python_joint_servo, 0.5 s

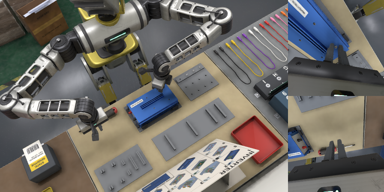R joints 91 64 -84 122 -86 96 -125, 368 -250 120, 0 0 -100, 5 -100 0, 11. L joints 101 34 -104 128 -87 78 131, 313 90 72, 0 -1 -100, -63 78 0, 14. Torso joints 340. Base. Camera 835 -209 1155, -43 17 -89, 48 87 -7
right.servo_j([1.585, 1.120, -1.459, 2.121, -1.500, 1.672, -2.184])
right.gripper.move(0.011)
left.servo_j([1.762, 0.599, -1.814, 2.227, -1.523, 1.362, 2.280])
left.gripper.move(0.014)
torso.move(0.340)
base.move(0.000, 0.000, 0.000)

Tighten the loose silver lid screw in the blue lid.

left.servo_j([1.760, 0.599, -1.812, 2.226, -1.524, 1.362, 2.246])
left.gripper.move(0.000)
